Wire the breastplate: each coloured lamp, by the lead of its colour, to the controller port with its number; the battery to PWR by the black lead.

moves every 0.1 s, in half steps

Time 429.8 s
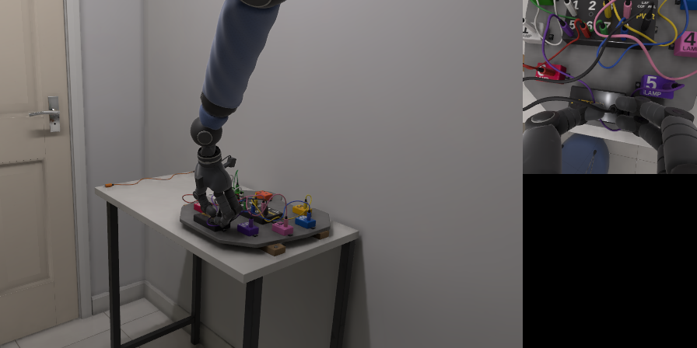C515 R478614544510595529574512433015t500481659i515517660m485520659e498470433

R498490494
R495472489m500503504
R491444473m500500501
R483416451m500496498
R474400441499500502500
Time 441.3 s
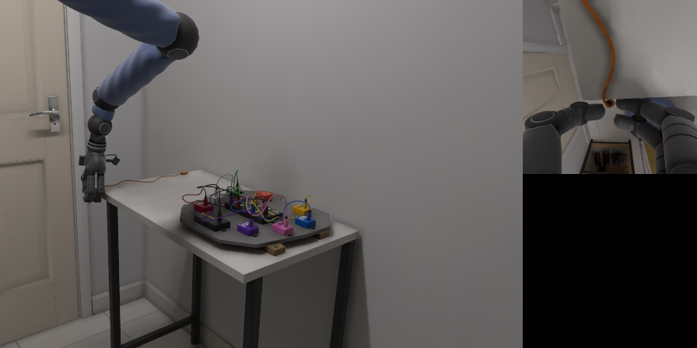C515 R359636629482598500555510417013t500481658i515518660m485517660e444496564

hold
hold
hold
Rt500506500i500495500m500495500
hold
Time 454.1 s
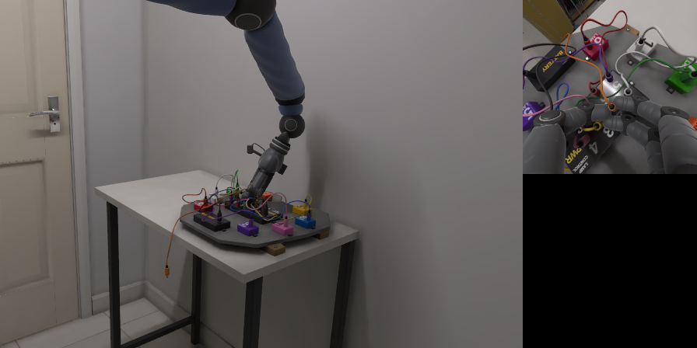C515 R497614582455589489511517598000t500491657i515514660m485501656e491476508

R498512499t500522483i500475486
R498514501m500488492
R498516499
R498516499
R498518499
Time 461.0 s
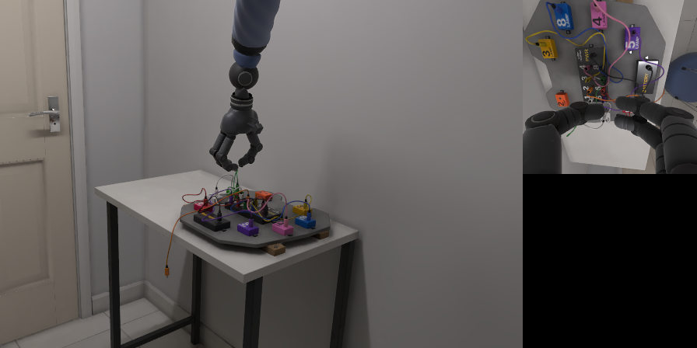C515 R488583565497598520427512433014t500481659i515517660m485518660e501451450

R479498466511418470500
R478504464509418471500
R478506464506418469500
R480510464506418467500
R480512464505420464500e495512448
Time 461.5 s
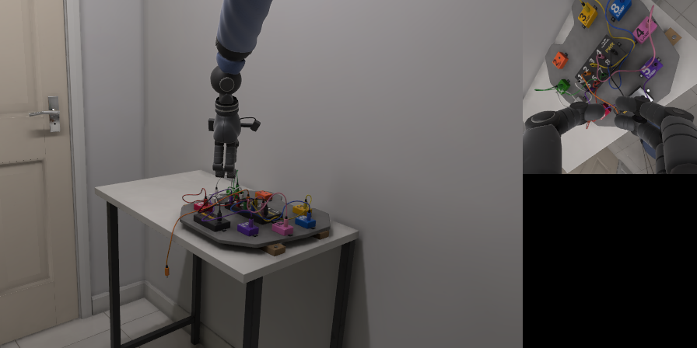C515 R483584557506596528497529404014t500481659i515517660m485518660e499453437

R482516461503420464500e491508451
R482522461501422463500
R481532459501426465500
R478548456501444471500
R478564456500472485500
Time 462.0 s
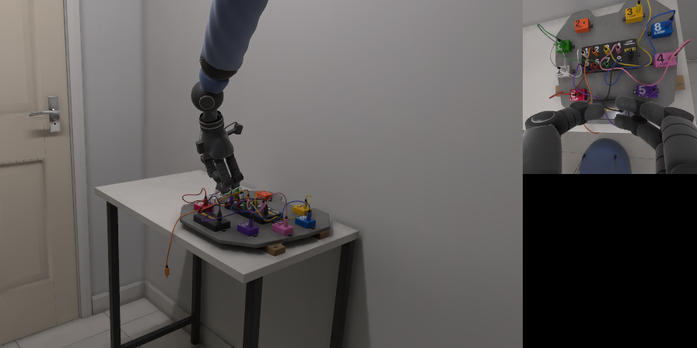C515 R479592547514592536563520425014t500481659i515517660m485518660e497457426

R483564465
R488550478
R491528490
hold
R497498497
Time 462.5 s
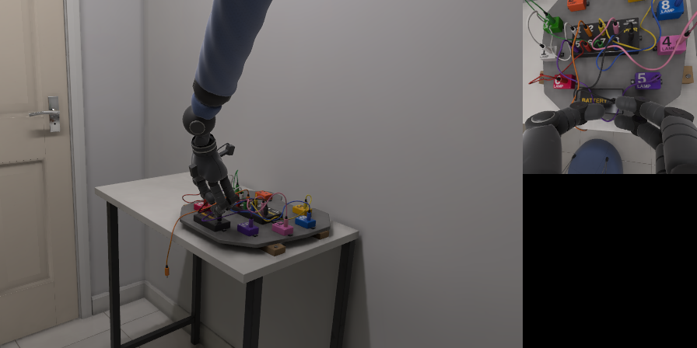C515 R476604542514592536565519427014t500481659i515517660m485518660e497460426

hold
hold
hold
hold
hold
R497496503
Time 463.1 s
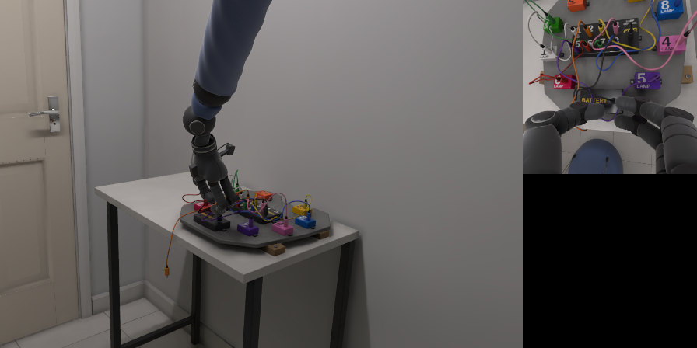C515 R477604542514592536565519427014t500481659i515517660m485518660e497460426

hold
hold
hold
R499504502e500508500
R499514504e500516506
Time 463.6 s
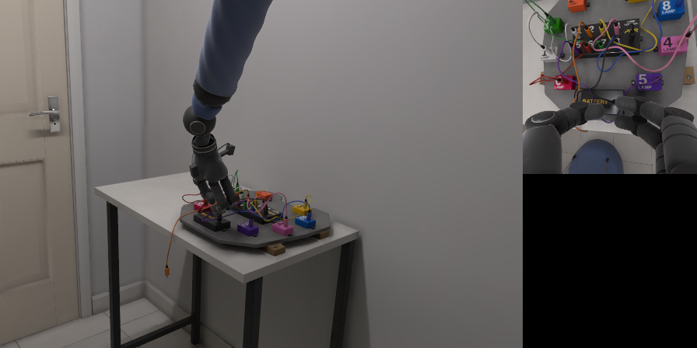C515 R477605543514592536565519427014t500481659i515517660m485518660e497460427

R499524504e501520510
R502526506e501520510
R502526506e501520510
R499526502
R498520499
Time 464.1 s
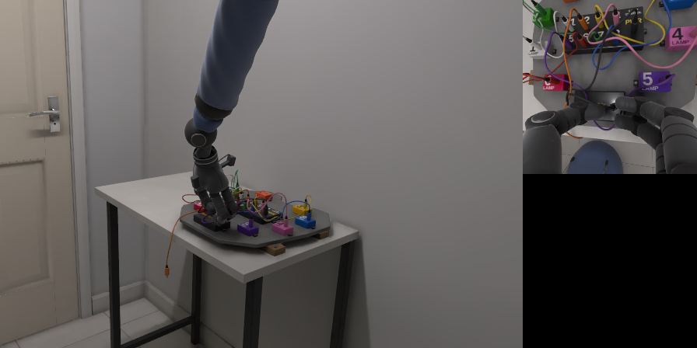C515 R477612544514592536565519426014t500481659i515517660m485518660e498465430

R498512499
R496506499
hold
Rt500504499i500496500m500497501
Ri500500501
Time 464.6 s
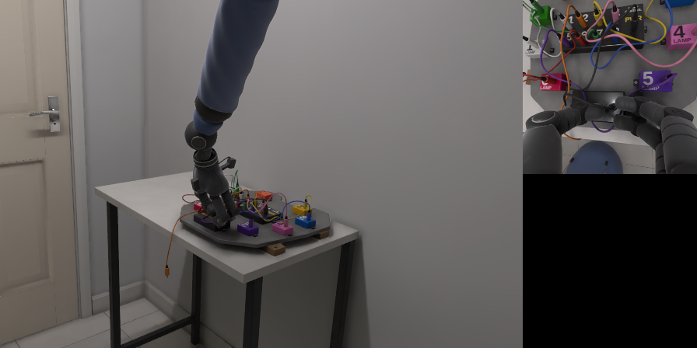C515 R477613544514592536565519427012t500482659i515517660m485516659e498465431

Rt500504500i500501500m500497501
Rt500504501i500501500m500497502
Rm500497502
Rt500504500m500497502
Rt500504500m500496502
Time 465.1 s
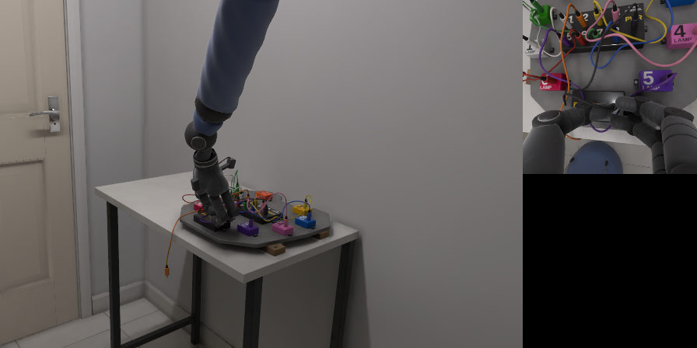C515 R477613544514592536565519427004t500487659i515517660m485511659e498465431

Rt500504500m500496501
Rt500499500m500496501
Rt500498499m500496501
Rm500496501
Rt500501499m500501500
Rt500507497i500495498m500498498
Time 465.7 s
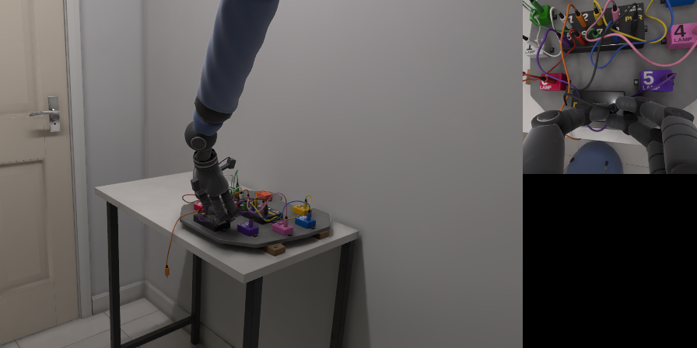C515 R477614544514592536565519427001t500488659i515518660m485505660e498465431

Rt500512493i500490495m500494495
Rt500515490i500487493m500490494
Rt500511493i500489495m500492496
Rt500509495i500490496m500495498
Rt500505497i500493497m500498499
Rm500498499
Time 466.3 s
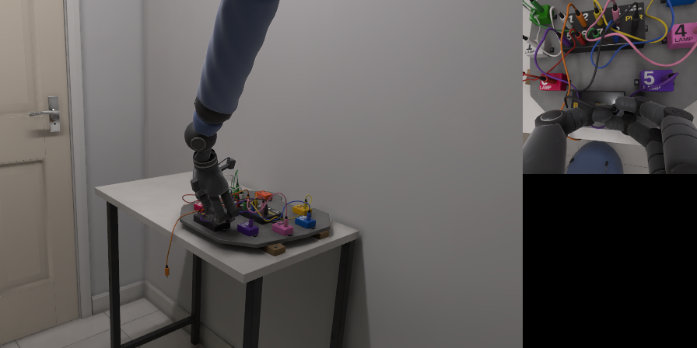C515 R477614544514592536565519427000t500492657i515517660m485503658e498466431

Rt500504498m500499500
Rt500501499i500495498m500502501
Rt500495500i500498499m500509501
Rt500491501i500501500m500514502
Rt500490501m500514502
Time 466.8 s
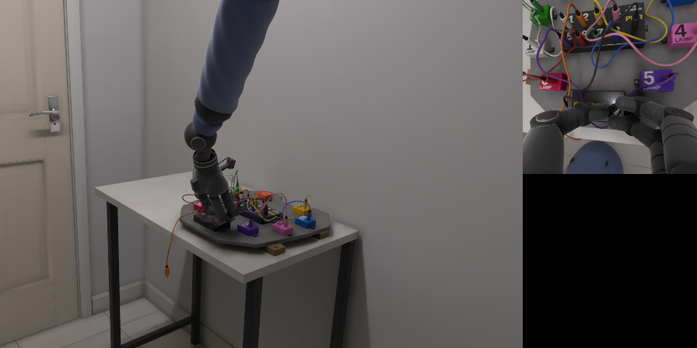C515 R477614544514592536565519427006t500485658i515518660m485510657e498466431

Rm500513503
Rt500497501i500499500m500511504
Rm500510504
Rm500509505
R498500494t500501500m500509505
R497500490i500498499m500509505
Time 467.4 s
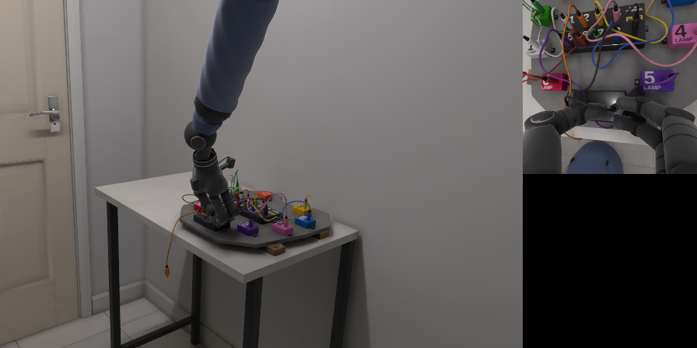C515 R477613544514592536565519426014t500481659i515518661m485516658e498465431

Rm500509505
Ri500498499m500509505
Rt500504500i500499500m500502504
Rt500505500m500498502
Rt500505500m500497502
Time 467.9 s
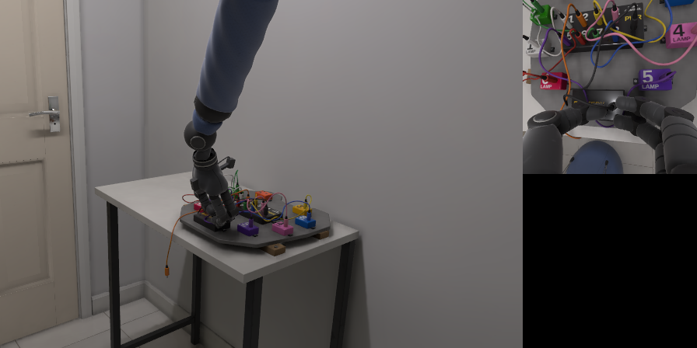C515 R477613544514592536565519426009t500484659i515517660m485516659e498465430

Rt500504500m500496501
Rt500504500m500496501
Rt500499500i500501500m500496501
Rm500496501
Rm500496501
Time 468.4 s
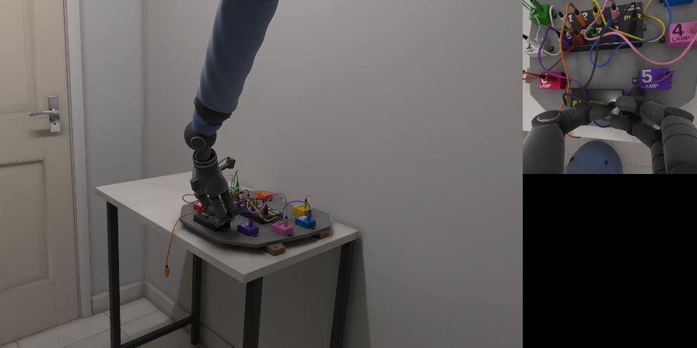C515 R477613543514592536565519427004t500486659i515518660m485510659e498465430

Rm500496501
Rm500496501
Rm500496501
Ri500499500m500501501
Rt500506497i500495498m500498499
